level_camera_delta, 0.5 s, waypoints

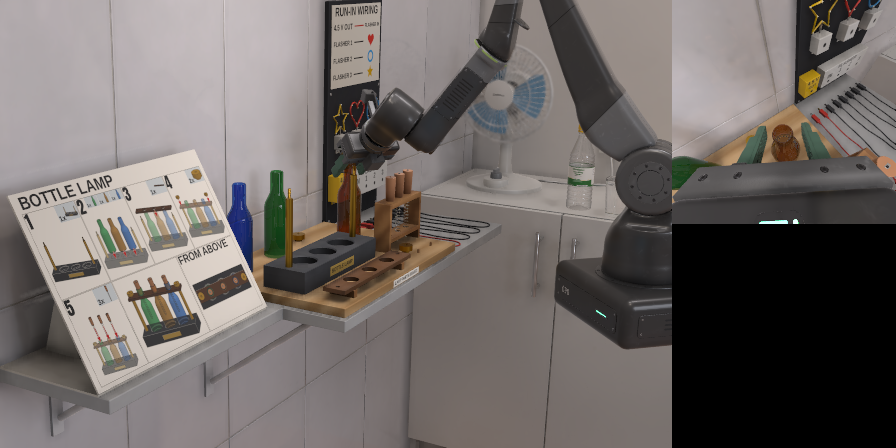R 34 415 1999, -38 63 68, 87 0 49, 49. Camera 586, 0 26 97, 100 -2 0

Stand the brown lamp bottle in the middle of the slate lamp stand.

R500495500500500500451
